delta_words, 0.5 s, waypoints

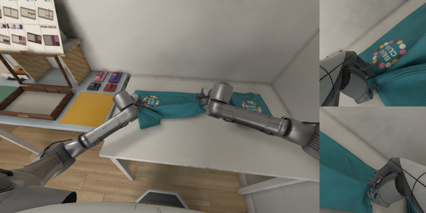R 249 579 497, 0 100 3, 10 -3 99, 0, tips 19 51 131, 26 61 136, 5 58 135, -11 54 132. L -142 644 512, 0 100 3, -10 3 -99, 2, tips 18 -48 130, 25 -65 134, 6 -66 134, -11 -65 132. Base. Head 6 50. Camera 660, 0 77 63, 100 0 0

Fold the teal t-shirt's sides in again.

R right 0t504530482i494474488m500489494r500500500 L down 2 away 2 tipaway 0 close 2t504469482i497523491m499512496r500505499
